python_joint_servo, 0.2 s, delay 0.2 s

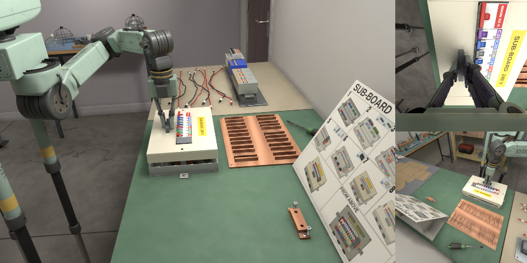R joints -75 102 72 131 -111 -95 31, 564 43 98, 0 0 -100, 100 1 0, 11. Torso joints 614. Base. Camera 664 -850 527, -1 88 -47, 100 -3 -6
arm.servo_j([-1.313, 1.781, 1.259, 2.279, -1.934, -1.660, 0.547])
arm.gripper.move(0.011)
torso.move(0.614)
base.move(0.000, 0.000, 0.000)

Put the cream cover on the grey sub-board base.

arm.servo_j([-1.315, 1.759, 1.292, 2.297, -1.894, -1.643, 0.541])
arm.gripper.move(0.000)
